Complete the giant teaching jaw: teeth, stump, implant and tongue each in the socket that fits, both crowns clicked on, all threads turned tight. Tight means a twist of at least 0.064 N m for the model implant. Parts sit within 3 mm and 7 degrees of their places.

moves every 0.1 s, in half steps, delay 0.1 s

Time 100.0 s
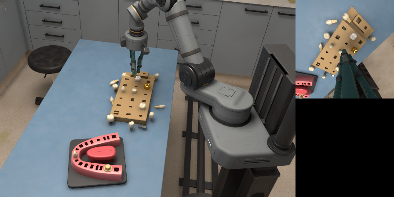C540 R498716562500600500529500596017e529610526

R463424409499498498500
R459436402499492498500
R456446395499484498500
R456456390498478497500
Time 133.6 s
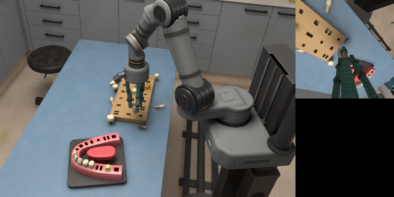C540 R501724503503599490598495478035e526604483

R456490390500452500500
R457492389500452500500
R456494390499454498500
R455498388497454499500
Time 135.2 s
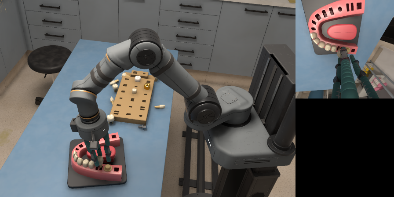C540 R475727436515599498560492580035e508613442

R499506498
R499512498498498501500
R499516498
R500518500
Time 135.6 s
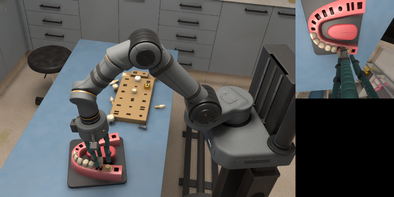C540 R474728435514599498560493580035e507614442

R500522500
R498524501
R500520500
R500512500
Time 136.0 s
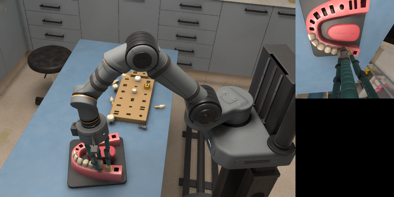C540 R474732435514599498559493580035e505616441

hold
hold
hold
R500500500500500500510
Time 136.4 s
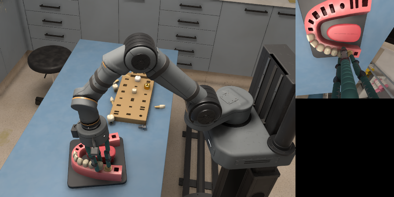C540 R474734435514599498559493580035e504617441

R500500500500500500507
hold
hold
R498492501
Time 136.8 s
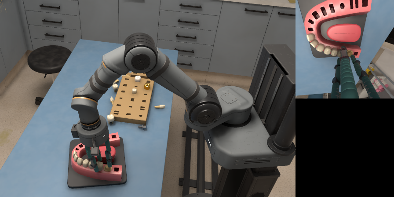C540 R474734435514599498559493580042e504617441

R496480501
R500464514500498500500
R508454538501496502500
R522456569499494503500
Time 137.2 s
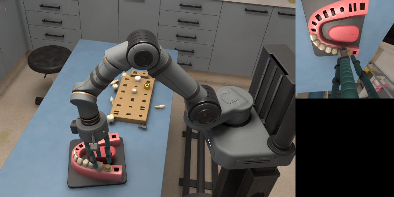C540 R474728437514599498558493581042e506615442

R530464595499490503500
R534474612498488501500
R537482617498486501500
R537488617501486502500
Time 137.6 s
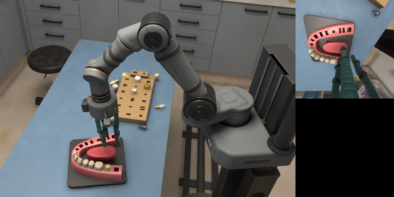C540 R480721458511599498553496585042e514607453

R539490616501486502500
R540494618501486502500
R538498619501488502500
R536500620501488502500
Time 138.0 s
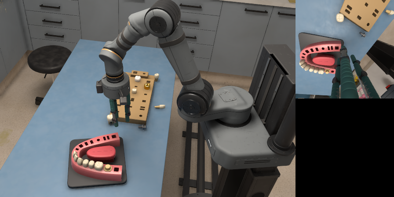C540 R489719483508600498543498590042e520603468

R536500615501488502500
R539502616501486502500
R539506616499486503500e514506568
R538508619501488504500
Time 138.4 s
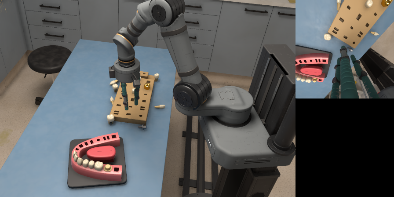C540 R496720508506600499534499594042e524602483

R537510617502488503500
R537512617502486503500
R537516617501486502500
R537520617501488502500
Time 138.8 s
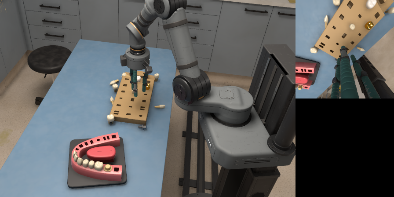C540 R504722533503600499525501597042e527604500

R536524615502488503500
R533530608503486505500
R530534593502488503500
R522538569502492503500
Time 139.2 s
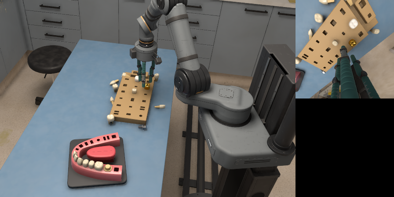C540 R512728557501600499515501599042e530610519

R513540544
R506532523
hold
R500502500
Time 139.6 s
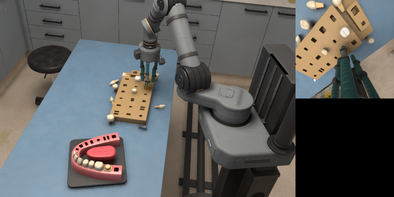C540 R515735566500600499513501599042e531617530

R499500498
hold
R500512500
R500530500500498500500
